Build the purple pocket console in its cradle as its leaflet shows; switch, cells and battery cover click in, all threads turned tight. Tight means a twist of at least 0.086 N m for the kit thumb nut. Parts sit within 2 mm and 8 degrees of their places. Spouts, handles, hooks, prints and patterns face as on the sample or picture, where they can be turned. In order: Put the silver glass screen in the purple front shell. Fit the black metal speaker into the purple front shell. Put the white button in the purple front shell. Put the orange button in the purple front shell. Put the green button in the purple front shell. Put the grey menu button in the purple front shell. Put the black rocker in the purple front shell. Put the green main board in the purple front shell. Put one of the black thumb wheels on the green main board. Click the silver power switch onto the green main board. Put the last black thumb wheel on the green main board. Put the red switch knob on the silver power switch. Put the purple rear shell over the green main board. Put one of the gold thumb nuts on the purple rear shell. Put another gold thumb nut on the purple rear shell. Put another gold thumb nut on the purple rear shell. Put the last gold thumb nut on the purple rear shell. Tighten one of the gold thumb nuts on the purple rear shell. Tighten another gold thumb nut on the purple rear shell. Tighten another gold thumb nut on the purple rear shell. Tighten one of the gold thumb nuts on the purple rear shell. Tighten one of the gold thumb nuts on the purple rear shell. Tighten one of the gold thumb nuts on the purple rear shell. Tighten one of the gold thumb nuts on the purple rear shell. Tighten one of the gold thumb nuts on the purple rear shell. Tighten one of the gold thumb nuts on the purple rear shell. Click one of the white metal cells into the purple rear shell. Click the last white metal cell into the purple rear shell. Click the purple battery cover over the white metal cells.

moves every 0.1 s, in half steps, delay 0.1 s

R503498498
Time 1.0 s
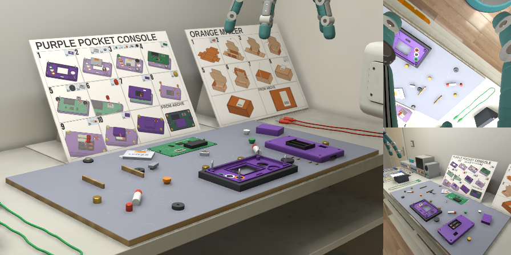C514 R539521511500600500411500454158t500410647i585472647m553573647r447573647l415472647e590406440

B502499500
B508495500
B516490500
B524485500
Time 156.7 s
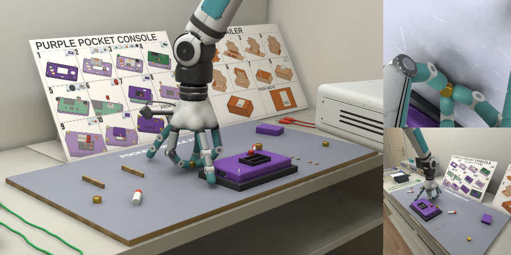C514 R503599561500600500579500562012t500486632i604466636m508511633r492512633l395466636e556455532

R532458464i496501502l505501503
R542470455
R543484452
R532494464
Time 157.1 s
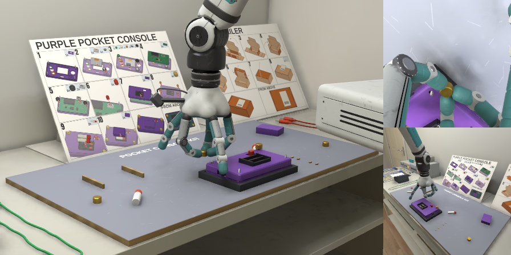C514 R509592553500600500579500562012t500486632i599468639m508511633r492512633l399467638e563447527

R518498479
R509498492
hold
hold
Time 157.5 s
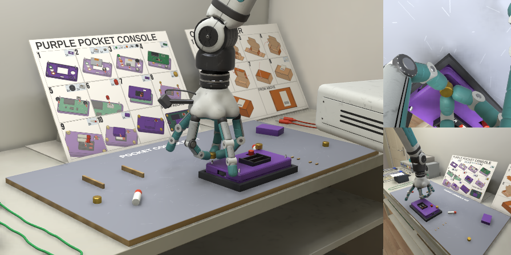C514 R513591549500600500579500562012t500486632i599468639m508511633r492512633l400467638e565445524

hold
R504504500
R503508498
R503510498
R502508499
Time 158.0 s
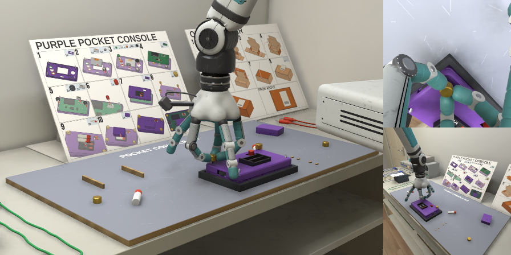C514 R513593549500600500579500562012t500486632i599468639m508511632r492512633l400467638e565445524

hold
hold
hold
Rt500501500m499499500r501499500
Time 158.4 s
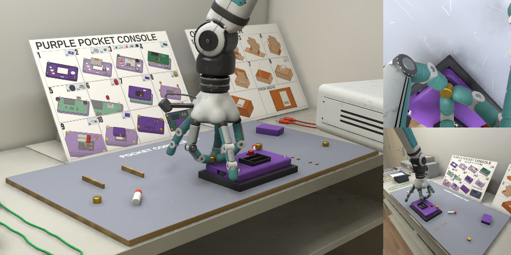C514 R513594549500600500579500562011t500486632i599468639m508511632r492511632l400467638e564446525

Rt500500499m500499499r500499500
Rt500499500m500500499r500501500
Rr499501499
Rt500499500m500501499
Rt500498500r499501500
Rt500497500m502502499r498503500
Rt500497500m502502499
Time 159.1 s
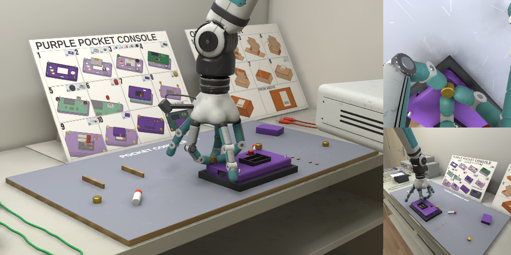C514 R513594549500600500579500562015t500485632i599468639m509513632r491513632l400467638e564446525

Rr499502500
Ri506498496m501501501l495498497
Rt500499500i508497494m500501501l492498494
R503494501i508497494l491497493
